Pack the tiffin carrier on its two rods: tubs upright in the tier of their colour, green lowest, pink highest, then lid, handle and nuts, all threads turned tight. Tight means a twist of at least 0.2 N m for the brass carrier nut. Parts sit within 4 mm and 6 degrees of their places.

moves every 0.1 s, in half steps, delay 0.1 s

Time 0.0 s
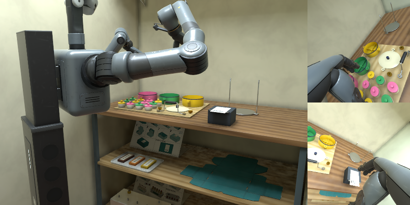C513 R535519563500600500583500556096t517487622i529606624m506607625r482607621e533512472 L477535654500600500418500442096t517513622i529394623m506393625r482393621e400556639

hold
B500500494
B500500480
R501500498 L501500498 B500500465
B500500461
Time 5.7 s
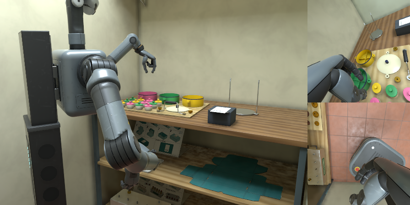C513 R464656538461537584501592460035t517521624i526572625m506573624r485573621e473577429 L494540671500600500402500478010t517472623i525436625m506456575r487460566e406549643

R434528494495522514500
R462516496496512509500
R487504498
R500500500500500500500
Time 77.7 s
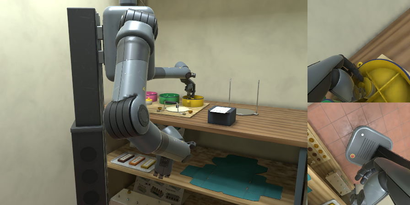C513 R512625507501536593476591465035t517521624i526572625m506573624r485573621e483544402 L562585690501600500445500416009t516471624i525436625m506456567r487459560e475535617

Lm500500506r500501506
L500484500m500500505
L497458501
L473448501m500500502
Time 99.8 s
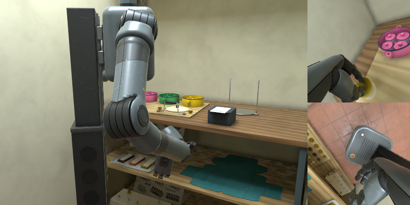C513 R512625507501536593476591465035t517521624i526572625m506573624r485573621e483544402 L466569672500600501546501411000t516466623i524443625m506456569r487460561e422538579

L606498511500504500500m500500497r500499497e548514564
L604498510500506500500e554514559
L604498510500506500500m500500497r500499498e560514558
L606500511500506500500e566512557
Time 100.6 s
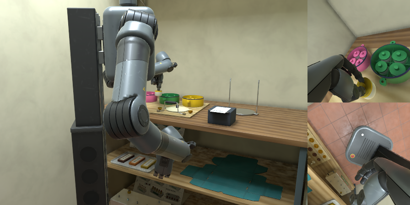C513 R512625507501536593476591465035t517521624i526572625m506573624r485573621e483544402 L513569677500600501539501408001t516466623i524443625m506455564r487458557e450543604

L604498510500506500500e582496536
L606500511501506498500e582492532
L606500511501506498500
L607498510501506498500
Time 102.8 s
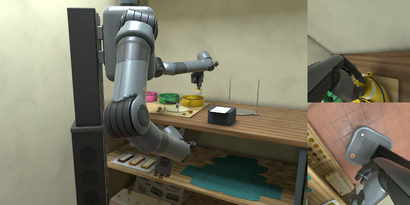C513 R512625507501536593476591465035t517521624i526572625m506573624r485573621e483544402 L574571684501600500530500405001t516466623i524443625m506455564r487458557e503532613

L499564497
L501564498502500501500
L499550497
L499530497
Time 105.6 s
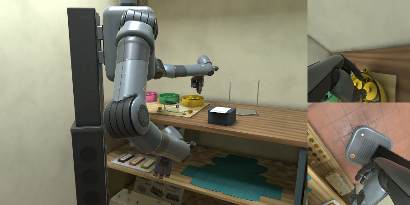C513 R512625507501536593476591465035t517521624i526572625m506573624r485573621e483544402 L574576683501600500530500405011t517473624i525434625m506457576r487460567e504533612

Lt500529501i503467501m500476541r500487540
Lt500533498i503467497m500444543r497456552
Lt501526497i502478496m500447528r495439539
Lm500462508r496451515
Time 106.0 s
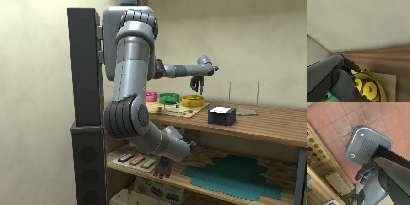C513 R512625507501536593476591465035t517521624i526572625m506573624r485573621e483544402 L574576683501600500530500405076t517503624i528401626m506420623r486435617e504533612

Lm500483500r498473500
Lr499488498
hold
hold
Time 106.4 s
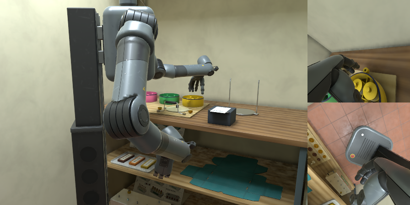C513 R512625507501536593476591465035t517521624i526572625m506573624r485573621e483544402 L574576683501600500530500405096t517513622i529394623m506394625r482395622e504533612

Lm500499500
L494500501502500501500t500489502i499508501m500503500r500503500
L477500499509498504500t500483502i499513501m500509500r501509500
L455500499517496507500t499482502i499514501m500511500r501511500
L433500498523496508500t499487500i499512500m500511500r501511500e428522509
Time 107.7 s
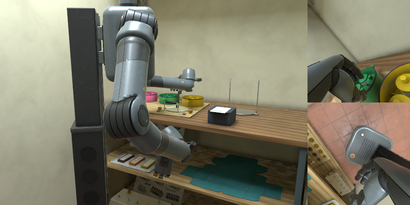C513 R512625507500536593476591465035t517521624i526572625m506573624r485573621e483544402 L537576684482587546532549419027t517474624i525432625m506429625r485429621e468541611

L494502501t500499499i500502499m500500499r500504500
L500500500t500494499i500504499m500501499
Lt500501500i500501500
L500506500500498500500t500498500i500502500m500502500
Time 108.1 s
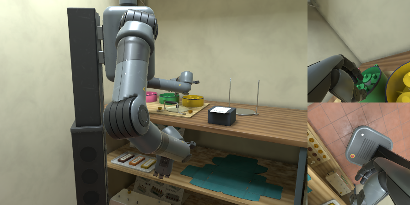C513 R512625507501536593476591465035t517521624i526572625m506573624r485573621e483544402 L535577684481586548532551420020t517471623i525436624m506433624r486434621e467541611

L499524502500496500500t501495499i500503500m500503500e510502500
L499538502500496500500t500501500i500498500m500501500e514504497
L501540503t500502500i500498500
L500534500
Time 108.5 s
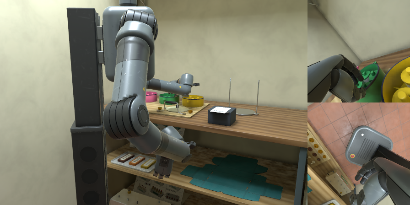C513 R512625507501536593476591465035t517521624i526572625m506573624r485573621e483544402 L535582684480586547534552421017t517469623i525437624m506436624r486434621e470542611

L498518499
L501504498500500500500
hold
hold
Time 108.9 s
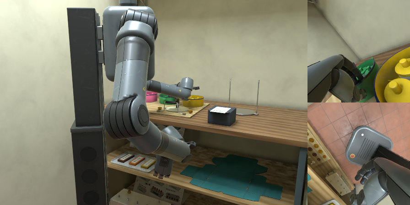C513 R512625507501536593476591465035t517521624i526572625m506573624r485573621e483544402 L535586684480586547534552421020t517472623i525435624m506435624r486434621e470543610

Lt500498500i500503500m500503500r500504500
Lt500496500i500504500m500504500r500505500
Lr500499500
Lt500497500i500504500m500504500r500499500
Lt500497500i500504500m500504500
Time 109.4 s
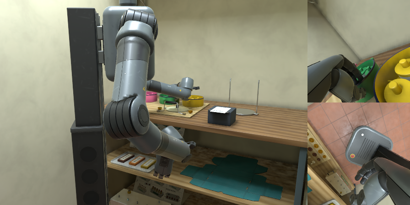C513 R512625507501536593476591465035t517521624i526572625m506573624r485573621e483544402 L535586684480586547534551421012t517468623i525440624m506439624r486435621e470543610

Li500504500m500504500
Lt500497500i500504500m500504500
Lt500497500i500499500m500504500
L500500500i500499500m500499500
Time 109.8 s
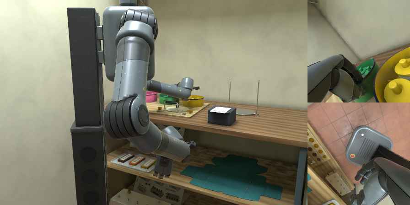C513 R512625507501536593476591465035t517521624i526572625m506573624r485573621e483544402 L535586684480586547534551421005t517464623i524442625m506443625r486435621e470543610

Lt500497501
Lt500499500i500502500m500502500r500501500
Lt501486495i499509497m500507498r500503499
Lt503475488i499516493m500510496r500505498
Lt504470484i499518491m500511494r500506498
L500492500i499517492
L500468500502502501500i499518493m500511495
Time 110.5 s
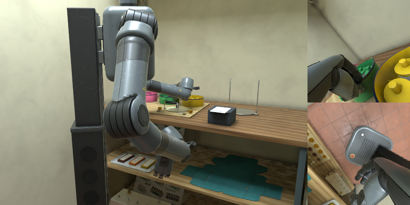C513 R512625507501536593476591465035t517521624i526572625m506573624r485573621e483544402 L535586684480586547533551421000t516460622i524444624m506445624r486436621e470542610

L498438499502504501500t505472486i499518492
L498412499500506500500
L504400493500510500500i498521490e475472522
L523408480503520499500e480472523
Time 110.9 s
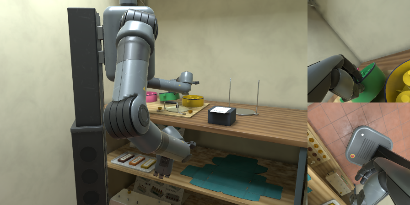C513 R512625507501536593476591465035t517521624i526572625m506573624r485573621e483544402 L535572684482586547530551419000t517460622i524442625m506444625r486438620e465538613

L543426469502528501500e483478518
L552442463502534501500
L556452460502536501500
L557458459502536501500
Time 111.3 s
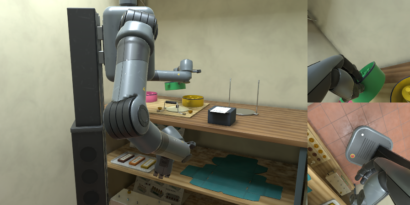C513 R512625507501536593476591465035t517521624i526572625m506573624r485573621e483544402 L545557678493586550511551415000t517460622i524443625m506445625r486438620e462534616

L554458459503536499500m500512493
L554456459503536499500
L556456460501536498500e502478516
L557456459501536498500
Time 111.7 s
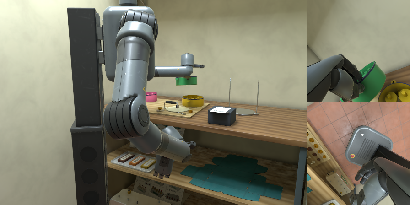C513 R512625507501536593476591465035t517521624i526572625m506573624r485573621e483544402 L560547668508586550485551415000t517460622i524443625m506445625r486438620e462531619

L557456459501536498500
L556456460501536498500
L556456460501536498500
L557456459501536498500e512478515
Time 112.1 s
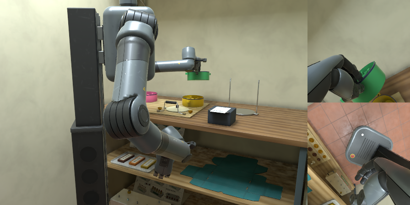C513 R512625507501536593476591465035t517521624i526572625m506573624r485573621e483544402 L572540660520586547465551421000t517460622i524443625m506445625r486438620e464527622

L556458460501536498500e513476516
L556466460501536498500t504473487r500502500e515480513
L557474462501536498500
L557486462501536498500
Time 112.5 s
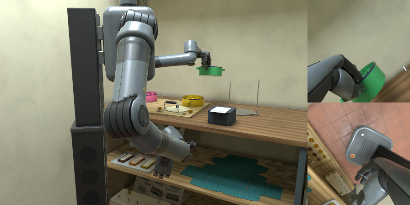C513 R512625507501536593476591465035t517521624i526572625m506573624r485573621e483544402 L585532651532586539445551434000t517460622i524443625m506445625r486438621e468523625

L556496460501536498500m500513493r500504499
L556502460501536498500
L556504463501536498500
L557504462499536497500e524486507
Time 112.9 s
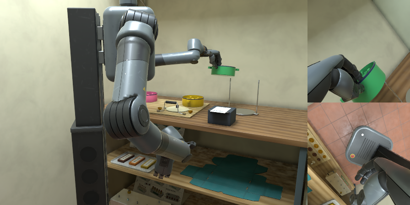C513 R512625507501536593476591465035t517521624i526572625m506573624r485573621e483544402 L598532643541586529429550451000t517460622i524443625m506445625r486438621e473521626

L557506462499536497500e527484506
L556504463499536497500e530486506
L552504465499534497500e531488504
L541502472499526497500e527488504
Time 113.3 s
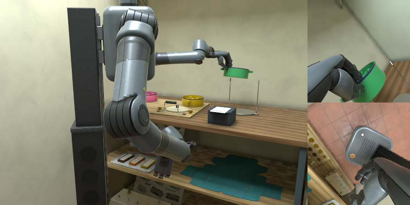C513 R512625507501536593476591465035t517521624i526572625m506573624r485573621e483544402 L611534634547587517418550472000t517460622i524443625m506445625r486438621e481517627

L527500482499518497500e518490502
Le507498500
L501498498
hold
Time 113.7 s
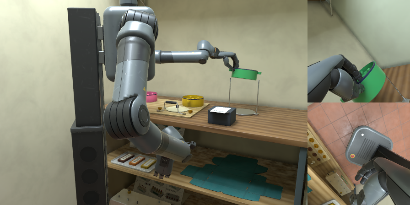C513 R512625507501536593476591465035t517521624i526572625m506573624r485573621e483544402 L617534631549587511416550481000t517460622i524443625m506445625r486438621e483516628

L498496499502500497500
hold
Lt505474488m500513492
L498496499499500497500
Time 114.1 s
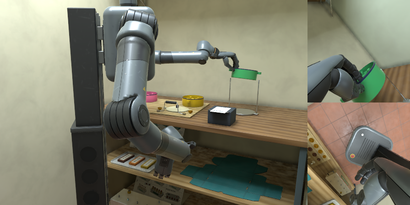C513 R512625507501536593476590465035t517521624i526572625m506573624r485573621e483544402 L616534631549586512416551481000t517460622i524443625m506445625r486438621e483516628

hold
L498502496502500494500
L496512492508502488500
L492522490511502483500
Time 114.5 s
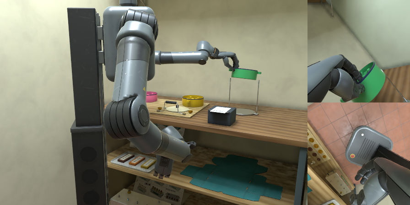C513 R512625507501536593476591465035t517521624i526572625m506573624r485573621e483544402 L616535631552585512417553482000t517461622i524443625m506445625r486439621e482520626

L489526488512502479500
L491530489510502482500
L494532491505502489500
L499524494504500493500
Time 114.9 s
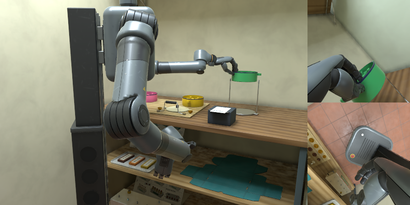C513 R512625507501536593476591465035t517521624i526572625m506573624r485573621e483544402 L615542629561577517423563487000t518461622i524443625m506445625r486439621e478533619

L499508497502500497500
hold
hold
Lt504474488i498521490m500514491
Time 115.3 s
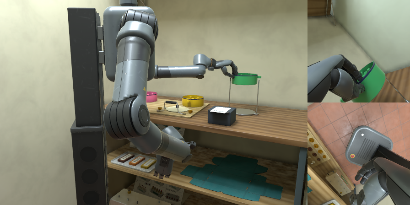C513 R512625507501536593476591465035t517521624i526572625m506573624r485573621e483544402 L615544628562576518424564488000t518461622i524443625m506445625r486439621e478534618

hold
hold
L498494499
hold
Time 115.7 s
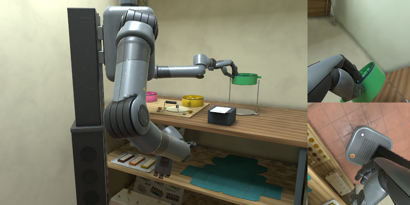C513 R512625507501536593476591465035t517521624i526572625m506573624r485573621e483544402 L615544628562577518424564488000t517461622i524443625m506445625r486439621e478534618

hold
hold
L499504502501502498500
L498512503503504499500
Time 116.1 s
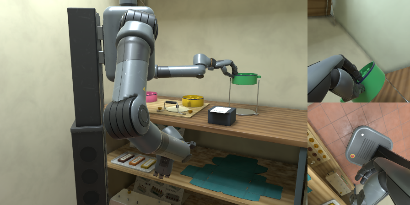C513 R512625507501536593476591465035t517521624i526572625m506573624r485573621e483544402 L615545629562577518424564489000t517461622i524443625m506445625r486439621e478534618

L497516501
L498514499
L498506499
hold
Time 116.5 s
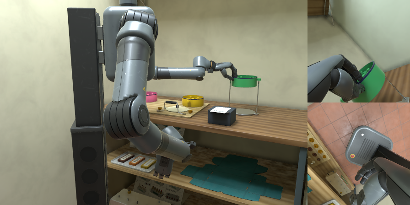C513 R512625507501536593476590465035t517521624i526572625m506573624r485573621e483544402 L615548629562577518423564490000t517461622i524443625m506445625r486439621e478535617

hold
L498520499
L498548499
L499570497
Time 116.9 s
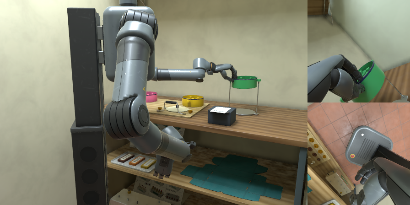C513 R512625507501536593476591465035t517521624i526572625m506573624r485573621e483544402 L615554629562577518423564490000t517461622i524444624m506445625r486439621e478538614

L499580497
L499586497
L499586497
L499580497t503474488m500514491r500502500
